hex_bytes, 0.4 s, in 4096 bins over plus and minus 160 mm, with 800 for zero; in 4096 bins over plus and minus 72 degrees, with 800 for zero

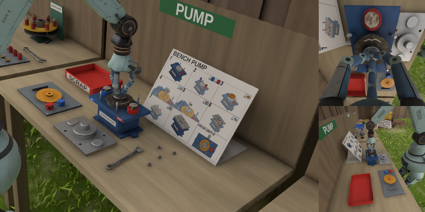R -76 609 1214, 1 100 0, -97 1 -24, 10, tips 0 -14 148, 12 6 147, -10 6 147. Base. Camera 758, 6 48 88, 99 -12 0

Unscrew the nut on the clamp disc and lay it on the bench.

8007FD7D67FE7F9D28E3D8007F28018018017FF7F1807802800800800
